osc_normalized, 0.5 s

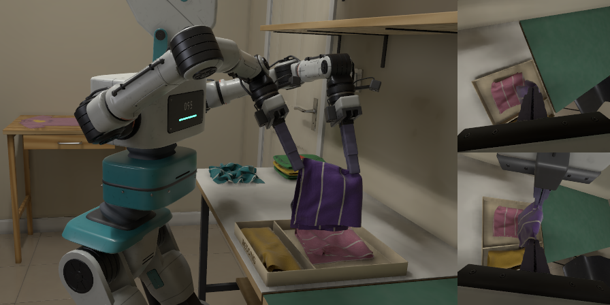R 461 -29 232, 53 -15 -84, 34 -87 37, 2. L 587 20 229, 29 -27 -92, 34 -87 37, 3. Base. Camera 707 -1095 513, -36 90 -23, 92 38 5

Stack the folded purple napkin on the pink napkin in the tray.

[0.316, -0.168, -0.099, -0.198, -0.157, 0.351, 1.00, 0.239, -0.019, -0.097, -0.204, -0.155, 0.348, 1.00, 0.000, 0.000, 0.000]
